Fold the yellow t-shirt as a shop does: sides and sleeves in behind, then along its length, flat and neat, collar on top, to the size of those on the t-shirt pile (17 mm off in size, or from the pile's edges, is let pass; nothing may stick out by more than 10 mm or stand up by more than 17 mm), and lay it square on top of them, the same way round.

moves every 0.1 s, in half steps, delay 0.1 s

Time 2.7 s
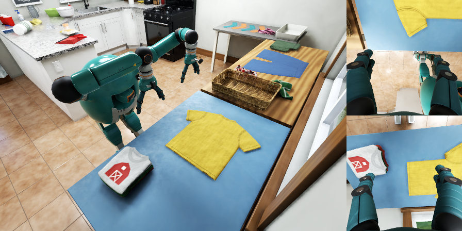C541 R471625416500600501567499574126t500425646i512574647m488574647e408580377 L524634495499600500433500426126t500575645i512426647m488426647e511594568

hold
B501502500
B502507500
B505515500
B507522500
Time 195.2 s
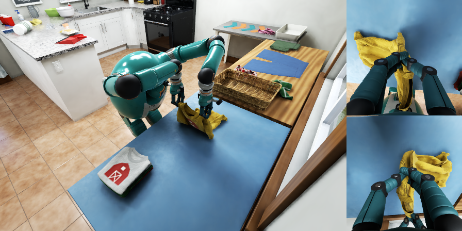C541 R505652448507600501563495577000t500496646i512499645m488504648e458584386 L539653421507600501437505422000t500503646i512501646m488494647e557585492

R514500528 L512500530 B505485500
R512500527 L512500527 B505486500
R511500526 L511500526 B505487500
R512500524 L509500524 B505488500
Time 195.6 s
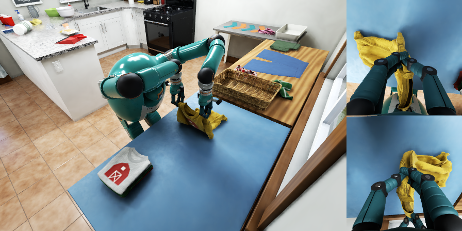C541 R504652448507600501563495577000t500496646i512499645m488504648e461582385 L539652421507600501437506422000t500503646i512501646m488494647e558584492

R510500523 L510500523 B504488500
R508500519 L508500519 B503490500
R505500516500498497500 L507500518 B503491500
R506500515 L505500516 B503493500
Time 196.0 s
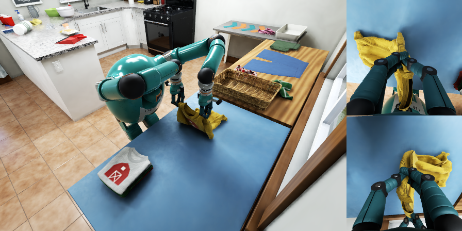C541 R504652448507600501563495577000t500496646i512499645m488504648e463582384 L539652421508600501437506422000t500503646i512501646m488494647e558584492

R506500512500500500500 L506500512 B502494500
R504500508 L504500508 B501496500
R501498506 B501497500
L500500503
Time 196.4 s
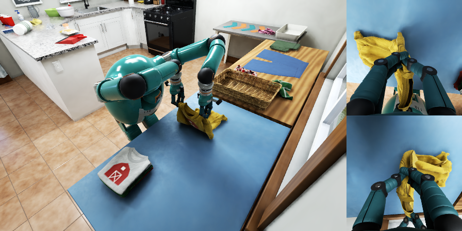C541 R504652448507600501563495577000t500496646i512499645m488504648e464582383 L539652421507600501437506422000t500503646i512501646m488494647e558583492

R502500501
hold
hold
hold
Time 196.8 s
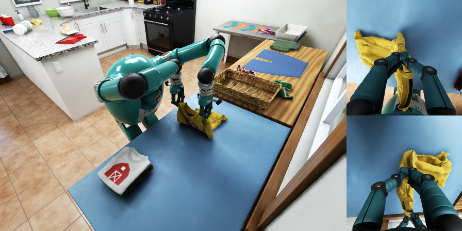C541 R505652448507600501563495577000t500496646i512499645m488504648e464582383 L539652421507600501437506422000t500503646i512501646m488494647e558583492

hold
R492508491503500500500 L493508490503500500500
R483516482 L487516480
R478522473504498498500 L483522472504498498500
R476524472504498498500 L482524471504498498500
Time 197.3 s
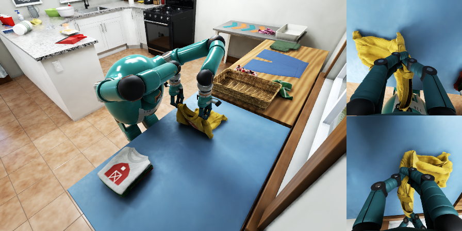C541 R503654446508600502563494577000t500496646i512499645m488504648e462583381 L537654419508600502437507422000t500503646i512501646m488494647e557584488

R475526471506498499500 L479526469506498499500
R473528469506498499500 L480528467506498499500
R470530467506498499500 L478530466504498498500
R470532467506498499500 L477532465505498496500
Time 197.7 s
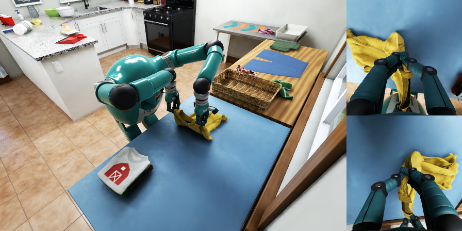C541 R498659440509599506562490578000t500496646i512499645m488504648e456587373 L533660412508599507439510422000t500503646i512501646m488494647e553587479

R470532464507498498500e452524464 L476532462507498498500
R470534464507498498500e446522461 L476534462507500498500
R468536463506498499500e447524464 L476534462506500499500
R470536464507498500500 L476536462506498499500
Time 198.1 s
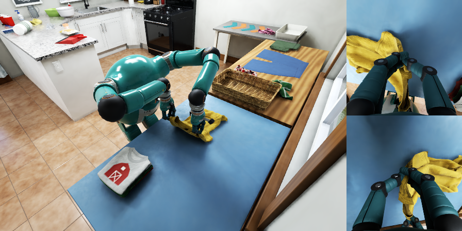C541 R491666432510599511560485578000t500496646i512499645m488504648e446593364 L528667405510599511440515422000t500503646i512501646m488494647e547593468

R471536462506498502500 L476536462504498501500
R471536462505496504500 L475536461505498504500
R470536464506496505500 L475536463505496504500
R471538465506498505500 L477538465505496504500
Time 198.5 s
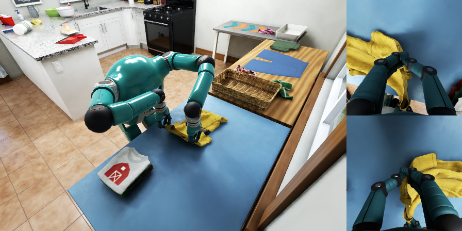C541 R485674424509598515559483579000t500496646i512499645m488504648e435599358 L523674396509598516441518422000t500503646i512501646m488494647e540600458

R473536467505498506500 L478538466505498506500
R474536468504498505500 L478536466505498506500
R477534467505498504500 L480534467505498504500
R476534469506498502500 L480532470504498501500
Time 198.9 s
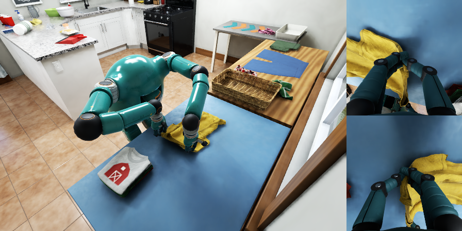C541 R479682417505598520559482579000t500496646i512499645m488504648e425605355 L518682389504598520442519421000t500503646i512501646m488494647e531609450

R479532471506498499500 L482532471505498496500
R479530474505498496500 L484530475506498495500
R485524481505498496500 L487526480505500496500
R489518484505500496500 L492518484504500495500
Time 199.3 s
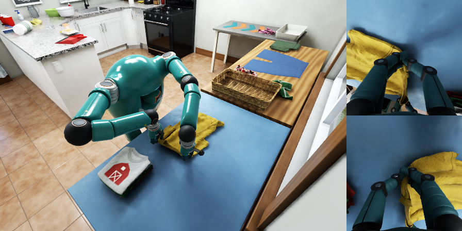C541 R475689411505597524557478579000t500496646i512499645m488504648e416609353 L513689383505597524443523421000t500503646i512501646m488494647e517619443

R493516487e477500500 L493514490e402556483
R493510492501500498500 L495506496501500498500e423544489
hold
L504498498
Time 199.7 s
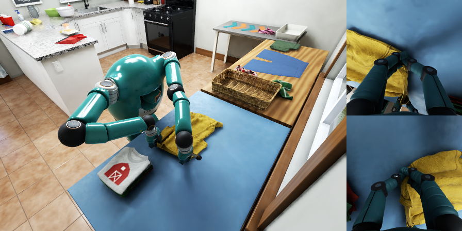C541 R473692408506596526557475578000t500496646i512499645m488504648e411610353 L511693381506596527443525422000t500503645i512501646m488494647e500629440

hold
R500500500
hold
Lt500475484m500521489e520490500
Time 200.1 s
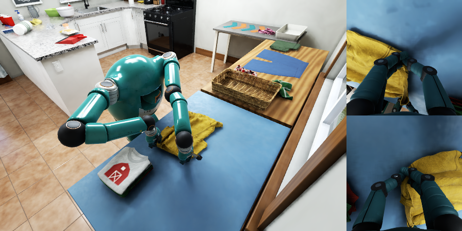C541 R473692408506596526557475578000t500496646i512499645m488504648e411610353 L512692381506596526443525422000t500503645i512501646m488494647e498630439

R500500500497500500500t500517489i500491494m500485491 L504502495497500500500t500483489i500510493m500514492e558472504
R500500500493500502500t500498497i500509499m500503497 L504500495492500501500t500503497i500492499m500498497
R500500500489500504500t500482500i500523502m500516499 L497498500486500505500t500514499i500477501m500485499
R498498499486500505500t500480501i500520501m500519499 L498494503485500506500t500521501i500480501m500482500
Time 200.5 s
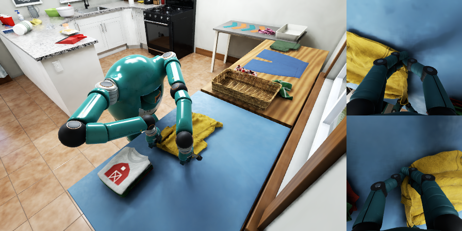C541 R473693408506597524557477579000t500496645i512501645m488505647e412610353 L512693380506597524443523421000t500504645i512499646m488494646e508625441

R498498499486502505500t500479502i500518502m500519500 L498496503487502507500t500522502i500482502m500482501
R498496499486502505500t500491500m500509500 L497498500488502506500t500512501m500492501
R500496500486500505500t500498500m500503500 L497498500486500505500t500503500i500496500
R500498500486500505500e530490503 L497498500486500505500m500501500
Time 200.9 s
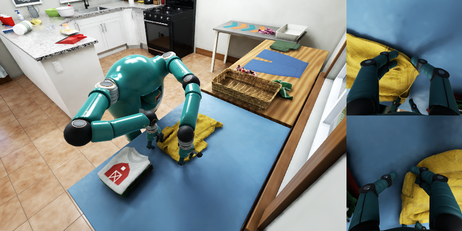C541 R472692408503599515558487580031t500475646i512521647m488524646e417609353 L512692381503599514442513420031t500525646i512479647m488476646e522617445

R501494498485500503500m500499500 L500494500486500505500
R500486497485500503500 L498486499485500506500
R499480502488500503500 L500480500486500505500
R499474504493496502500 L500472500492498501500
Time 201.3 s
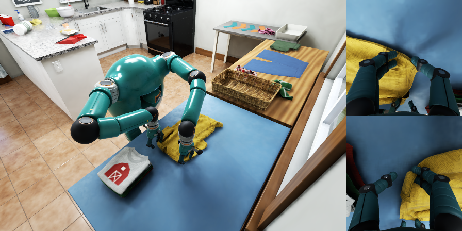C541 R472690407500600504558497581030t500476646i512523647m488523646e423607354 L511690380499600504442503419030t500524645i512477647m488477647e530613449

R498470506499494502500 L499470502497494500500
R498468506500492500500 L499468504500492500500
R501466508498492499500 L500466507501492498500
R503466510498492499500 L501464508501492498500
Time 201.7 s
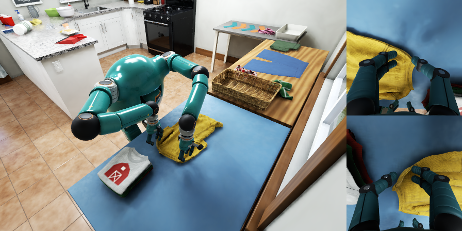C541 R472684408499600501555500583030t500476646i512523647m488523646e424603355 L511684381499600500445499417030t500524645i512477647m488477647e533608451

R503468510500490500500 L501466511500490500500
R501470508500490500500 L503470512498490499500
R504472508501488498500 L502472517498488499500
R507474508501482498500e504482508 L507474523500482500500
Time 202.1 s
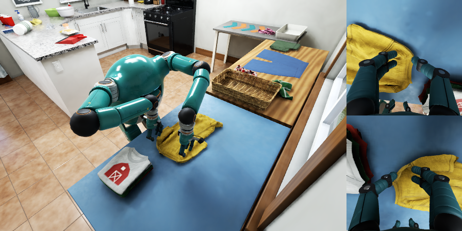C541 R472676410500600500548500588030t500476646i512523647m488523646e425599356 L512676383500600499452499413030t500524645i512477647m488477647e536602454

R511476506500476500500e508484506 L510476533500476500500
R512478507500474500500e511484509 L518478549500472500500
R515478507500472500500e512488507 L524478561500472500500e542460550
R515478507500472500500 L528480575502472501500e543458558
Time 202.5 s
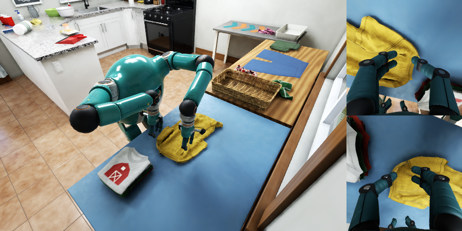C541 R474672412500600500535500594030t500476646i512523647m488523646e426596357 L514671390500600499466499406030t500524645i512477647m488477647e541597460

R518478506500472500500 L534478584500472500500
R517484508500470500500 L537484594502472501500
R520484507500470500500 L540482596500470503500
R520486507500470500500 L540486599502470501500
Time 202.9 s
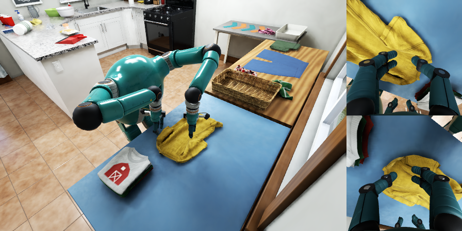C541 R478667413500600500513500599030t500476646i512523647m488523646e429594358 L521667408500600499486499401030t500524645i512477647m488477647e551588475

R518490509500472500500 L540490599500472500500
R518494509500472500500 L538494595500472500500e527478589
R516498509499470502500 L535496590502470501500
R516498509500468500500 L531498584502468501500
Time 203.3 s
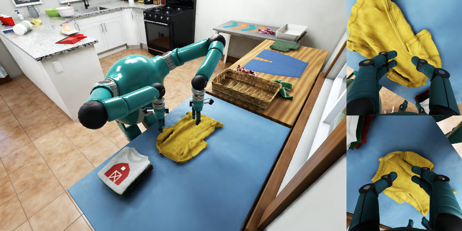C541 R482665415500600500492500600030t500476646i512523647m488523646e433594359 L530665429500600499508499400030t500524645i512477647m488477647e559583495

R517500511500468500500 L531502582502468501500
R517500511500470500500e521500506 L532502580501470498500
R516502512500470500500e521496509 L530502579501470498500
R514502511500470500500 L529502578502470501500
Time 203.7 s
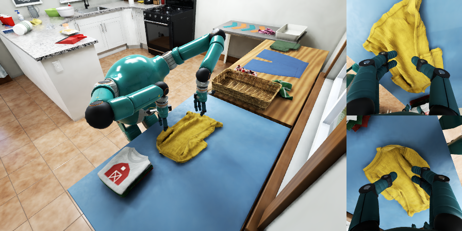C541 R485665417500600500469500595030t500476646i512523647m488523646e438595360 L537665446500600499531499405030t500524645i512477647m488477647e563582514

R514502511500470500500 L527502576502472501500
R516504512500472500500 L527504573500472500500e496512585
R515506514500474500500 L526506571500474500500e491514581
R513506513500476500500 L526506568502474501500
